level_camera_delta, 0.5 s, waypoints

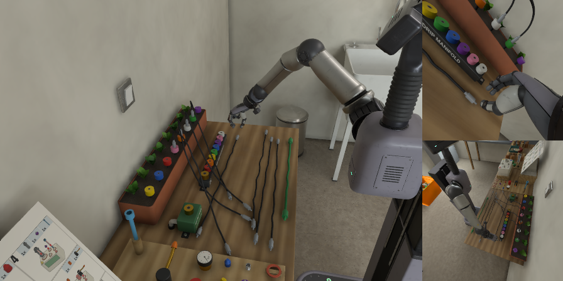R 82 744 1226, 0 100 1, -96 -1 28, 21, tips 13 23 104, 20 56 105, 5 56 105, -8 34 56. Base. Camera 808, -3 56 83, 100 5 0

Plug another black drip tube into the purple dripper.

R495551482501499498501t500500500i500500500m500500500r500500500 B500500500
